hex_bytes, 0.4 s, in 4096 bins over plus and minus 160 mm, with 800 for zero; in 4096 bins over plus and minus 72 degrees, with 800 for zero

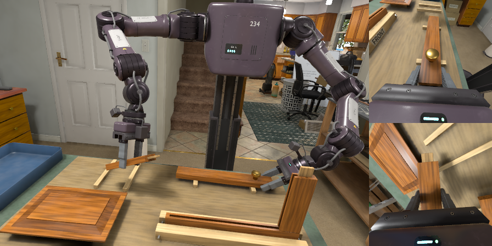R -144 362 581, -4 95 -32, 51 30 81, 49. L 298 460 650, -81 58 11, 13 0 99, 49. Base. Camera 495, 2 36 93, 100 -5 0

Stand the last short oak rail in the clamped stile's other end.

5C77827C98A46F895FA64800800800800800800A59800800800
